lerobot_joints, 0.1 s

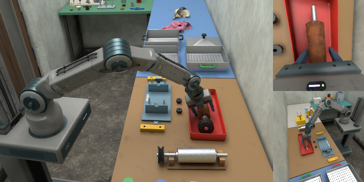R joints -3 58 27 75 -29 28 -62, 730 259 884, 35 26 -90, 92 9 38, 71. Torso joints 545. Camera 646 -730 1647, -20 81 -55, 98 20 -5
{"j1.pos": -3.3, "j2.pos": 58.1, "j3.pos": 27.2, "j4.pos": 75.1, "j5.pos": -28.8, "j6.pos": 27.7, "j7.pos": -61.6, "grip.pos": 65, "t1.pos": 544.6}

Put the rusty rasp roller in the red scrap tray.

{"j1.pos": -2.2, "j2.pos": 54.9, "j3.pos": 27.8, "j4.pos": 78.0, "j5.pos": -28.1, "j6.pos": 28.1, "j7.pos": -61.1, "grip.pos": 65, "t1.pos": 544.6}
